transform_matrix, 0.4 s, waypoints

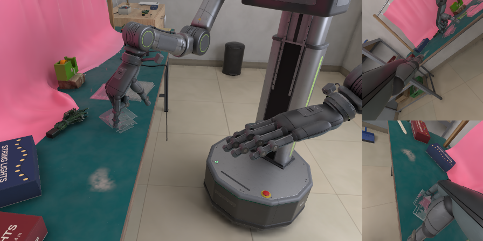R 726 -137 794, -25 -1 -97, 97 2 -25, 83, tips 18 -13 147, 18 124 148, 8 52 88, -12 48 78, -26 47 71. L 649 336 844, 23 -4 -97, -74 64 -20, 35, tips 66 -123 88, 32 -170 115, 6 -182 121, -21 -172 116, -47 -146 101. Camera 1132 518 1232, -59 -61 -52, -73 68 3
right matrix: -0.022 0.968 -0.248 0.726 1.000 0.020 -0.009 -0.137 -0.003 -0.248 -0.969 0.794; gripper: 0.083; thumb: 0.018 -0.013 0.147; index: 0.018 0.124 0.148; middle: 0.008 0.052 0.088; ring: -0.012 0.048 0.078; little: -0.026 0.047 0.071
left matrix: -0.631 -0.743 0.225 0.649 -0.768 0.639 -0.041 0.336 -0.114 -0.198 -0.973 0.844; gripper: 0.035; thumb: 0.066 -0.123 0.088; index: 0.032 -0.170 0.115; middle: 0.006 -0.182 0.121; ring: -0.021 -0.172 0.116; little: -0.047 -0.146 0.101

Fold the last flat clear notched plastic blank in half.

right matrix: -0.021 0.969 -0.245 0.729 1.000 0.020 -0.008 -0.137 -0.003 -0.245 -0.969 0.779; little: -0.025 0.046 0.071
left matrix: -0.630 -0.743 0.225 0.649 -0.768 0.639 -0.041 0.336 -0.114 -0.199 -0.973 0.844; thumb: 0.067 -0.123 0.088; index: 0.032 -0.171 0.115
